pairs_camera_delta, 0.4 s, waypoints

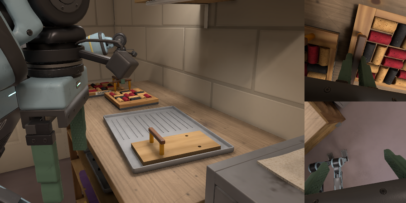R -112 81 338, 2 95 30, 3 30 -95, 110. L -157 -105 1317, 2 95 30, 45 26 -85, 13. Base. Camera 369, -2 -95 -30

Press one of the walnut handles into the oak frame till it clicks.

R: position x=+0 y=+0 z=+0 | L: position x=+0 y=+3 z=+1 grip=-13 | base forward=+0 left=+0 turn_left=+0.0
